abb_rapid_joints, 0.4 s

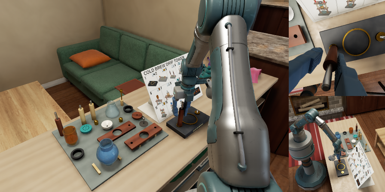R joints 31 42 99 0 39 167, 519 -295 117, 0 0 -100, -31 -95 0, 33. Torso joints 229. Base. Camera -33 223 713, 73 -39 -56, -47 -88 0
MoveAbsJ [31.2,41.6,99.0,0.4,39.1,166.8], vmax, fine, tool0;
g_MoveTo 32.8;
Set_torso [228.9];
Set_base [0.0,0.0,0.0];

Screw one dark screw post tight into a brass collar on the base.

MoveAbsJ [31.2,42.0,98.3,0.4,39.7,153.9], vmax, fine, tool0;
g_MoveTo 33.7;
Set_base [0.1,-0.2,0.0];
